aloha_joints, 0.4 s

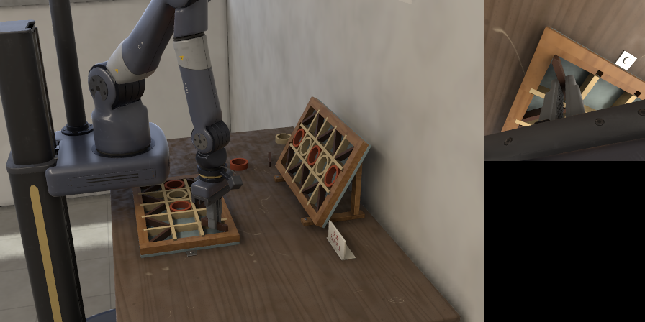R joints 50 50 118 -1 12 -4, 254 -233 41, 0 0 -100, -71 -71 0, 7. Torso joints 587. Base. Camera 55 -1468 755, 20 89 -41, 97 -22 -2
[0.874, 0.874, 2.052, -0.013, 0.216, -0.075, 0.06, 0.587, 0.000, 0.000, 0.000]

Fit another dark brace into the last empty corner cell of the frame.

[0.880, 0.909, 2.042, 0.025, 0.192, -0.072, 0.00, 0.587, 0.000, 0.000, 0.000]
